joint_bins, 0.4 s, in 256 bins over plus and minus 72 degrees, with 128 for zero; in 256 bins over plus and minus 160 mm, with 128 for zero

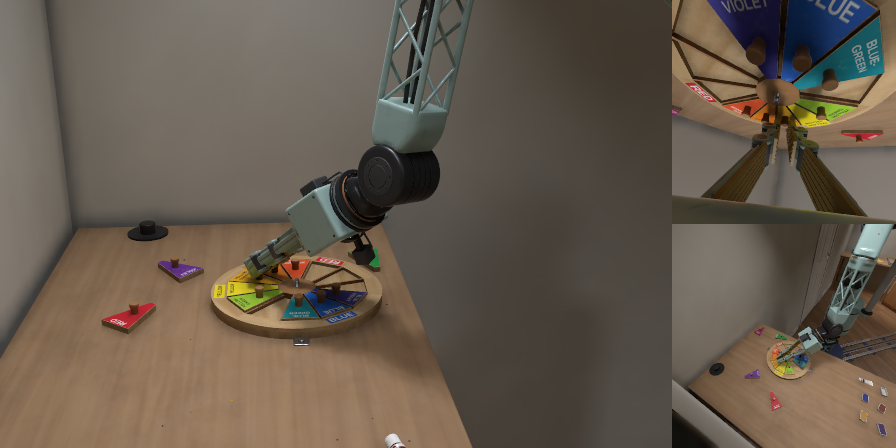R joints -41 48 123 50 -46 -10, 774 407 54, 79 -3 -61, 4 100 0, 13. Torso joints 143. Base. Camera -56 1311 577, 56 -75 -35, -80 -60 0

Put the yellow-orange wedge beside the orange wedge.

128 128 128 128 128 128 33 128 128 128 128
